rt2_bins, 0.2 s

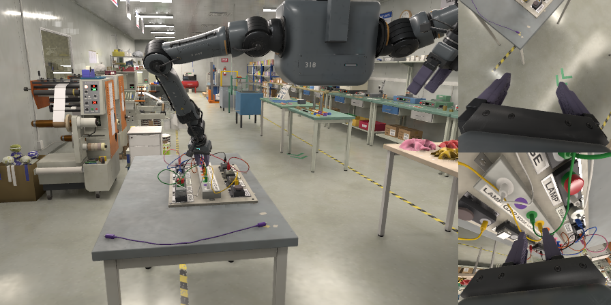R -306 -437 973, -48 11 -87, -28 -96 3, 32. L 307 182 1352, -41 -29 -87, -57 82 0, 94. Base. Camera 1237 -397 1408, -97 5 -24, 5 100 1

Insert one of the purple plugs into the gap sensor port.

0 144 116 146 111 117 111 167 128 128 128 128 128 128 0 128 128 128
